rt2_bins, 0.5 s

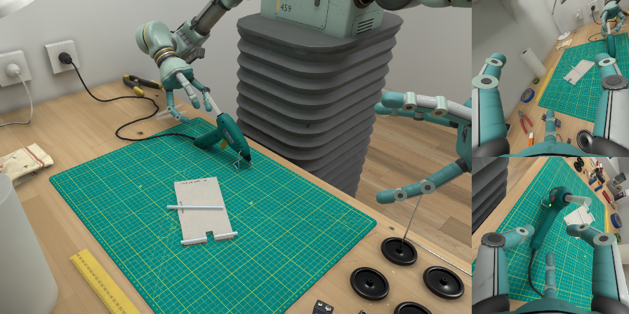R 371 -88 102, 6 82 -57, 99 1 13, 59, tips 0 -38 146, 33 19 146, -33 19 146. L 433 423 285, 52 -83 -18, -85 -53 0, 142, tips 0 82 147, 71 -41 147, -71 -41 147. Camera 865 587 539, -56 -59 -58, -73 68 1

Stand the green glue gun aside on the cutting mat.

0 131 162 103 128 130 128 147 128 128 128 128 128 128 128 128 128 128 128 128 128 128 128 0 128 128 128 128 128 128 128 128 128
